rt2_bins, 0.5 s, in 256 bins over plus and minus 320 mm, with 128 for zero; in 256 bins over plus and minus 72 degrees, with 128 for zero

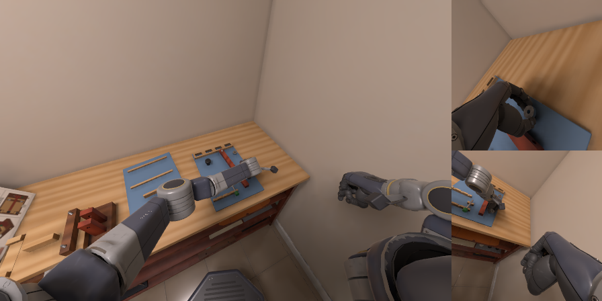R 304 -391 261, -1 0 -100, 100 1 -1, 0, tips 21 44 80, 17 48 124, 6 44 75, -10 40 66, -22 38 59. L 579 -176 24, 0 0 -100, -98 19 0, 19, tips 15 -30 124, 24 -65 125, 6 -63 125, -10 -41 57, -22 -42 51. Base. Camera 114 -10 702, 70 -6 -72, -9 -100 0

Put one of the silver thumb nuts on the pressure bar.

0 128 128 128 128 128 128 255 128 128 128 128 128 128 128 128 128 128 128 128 128 128 128 127 133 144 128 128 131 243 128 127 128 128 128 128 128 128 128 128 127 128 128 128 128 128 128 128
